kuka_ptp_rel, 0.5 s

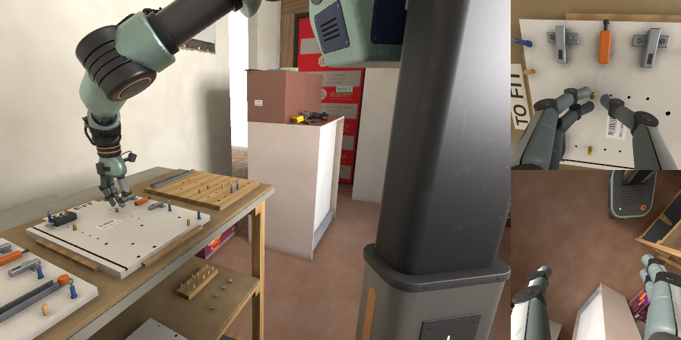R joints -16 87 130 78 -80 -50, 351 -379 280, 0 0 -100, 0 100 0, 126, tips 0 -75 146, 12 74 147, -12 74 147. L joints -11 58 67 66 -62 31, 357 643 66, 11 2 -99, -60 -79 -8, 10, tips 0 15 145, 12 -15 146, -12 -9 145. Torso joints 900. Base. Camera -464 361 393, 95 -15 -29, -16 -99 0

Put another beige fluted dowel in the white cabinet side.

R: PTP_REL {A1 0.53, A2 -1.03, A3 0.03, A4 -0.43, A5 -1.05, A6 -0.17}
L: PTP_REL {A1 -0.19, A2 -4.57, A3 17.90, A4 -10.66, A5 -8.05, A6 6.25}
L: GRIP(18.5)
L: SET_middle({middle_x 0.0, middle_y -2.4, middle_z 0.7})
